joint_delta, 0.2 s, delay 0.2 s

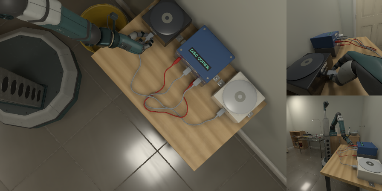R joints 84 49 109 -36 66, 168 -642 31, 61 -49 -62, -65 -76 -3, 2, tips 12 37 123, 15 63 125, 7 45 63. Torso joints 587. Base. Camera -185 -677 1373, 10 1 -100, 17 -99 1

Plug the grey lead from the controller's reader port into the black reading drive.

R492509494493499498t507526488i506470487m500500500
